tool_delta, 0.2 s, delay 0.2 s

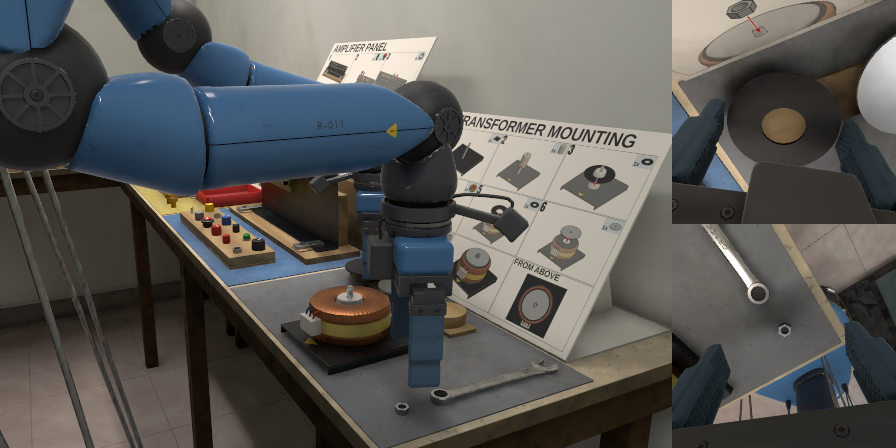R 76 277 558, 0 100 0, 6 0 -100, 94. L 58 317 954, 0 100 0, -8 0 -100, 94. Base. Camera 350, 0 26 97, 100 1 0

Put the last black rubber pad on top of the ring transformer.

R500500500500500500460 L500500494500500500493 B500500500
